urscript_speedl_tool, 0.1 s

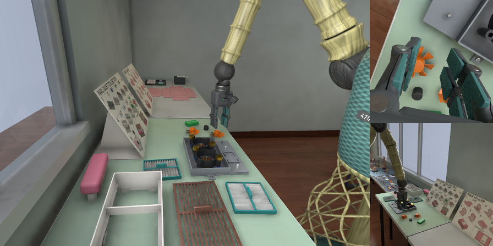R 170 340 886, 0 100 -1, -94 0 -33, 40. Base. Camera 426, 1 36 93, 100 -4 0

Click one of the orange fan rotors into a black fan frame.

speedl(in_tool([-0.129, -0.076, 0.052, 0.00, 0.00, -0.11]), a=5)
rq_move(164)
set_base([0.000, 0.000, 0.00])
